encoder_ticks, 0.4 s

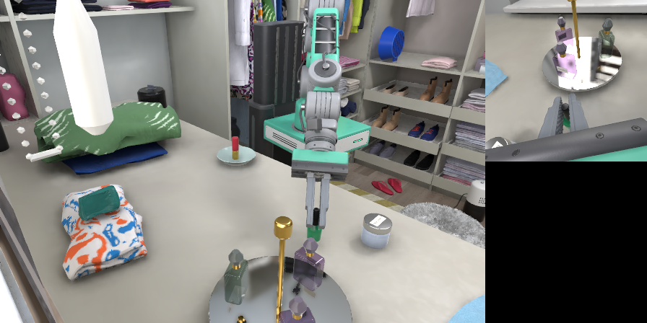R joints 44 4 40 82 1 3 0, 542 -470 71, 56 -55 -62, -70 -71 0, 12. Torso joints 534. Camera 911 -883 475, -74 49 -45, 56 83 -1
2549,2097,2502,2976,2054,2079,2049,12,534

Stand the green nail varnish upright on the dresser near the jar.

2470,2202,2438,2845,2143,2177,2105,0,534
